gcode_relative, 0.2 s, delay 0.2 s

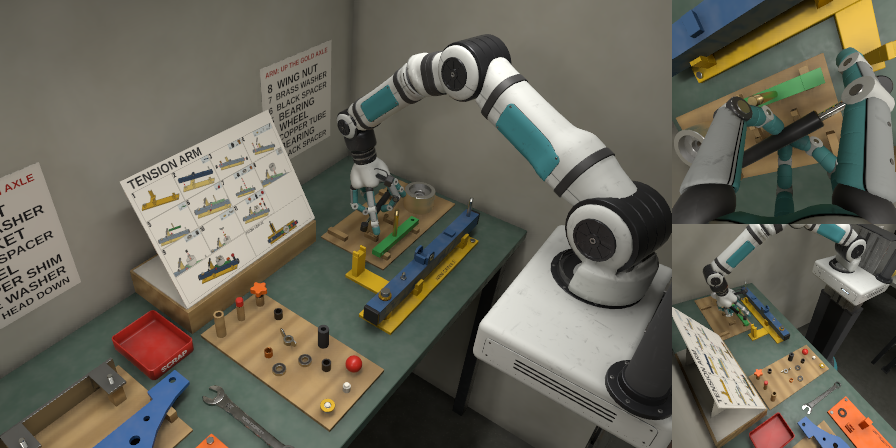R 613 -190 93, -31 -6 -95, 92 22 -32, 12, tips 0 -14 131, 89 -29 145, 7 12 131, -7 12 131, -92 -30 144. Base. Camera -17 802 953, 49 -62 -61, -78 -63 2

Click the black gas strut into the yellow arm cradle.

G91 G1 X-17.5 Y33.2 Z2.6 A-0.8 B-1.0 C18.3 S0.0
